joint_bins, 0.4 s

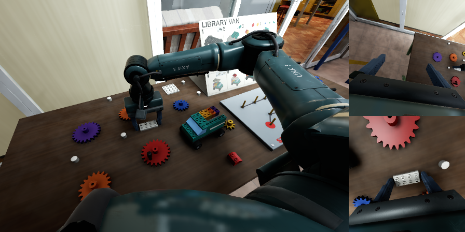R joints 93 31 -98 102 -89 83 -103, 444 -95 13, 1 0 -100, 10 100 0, 74. L joints 16 106 29 111 107 -94 28, 369 401 340, 56 1 -83, 0 -100 -1, 110. Torso joints 228. Base. Head -26 46. Camera 102 -35 398, 63 -30 -72, -44 -90 0

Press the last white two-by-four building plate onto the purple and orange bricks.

128 128 128 128 128 128 128 120 128 128 128 128 128 128 128 255 128 128 128 128 128 128
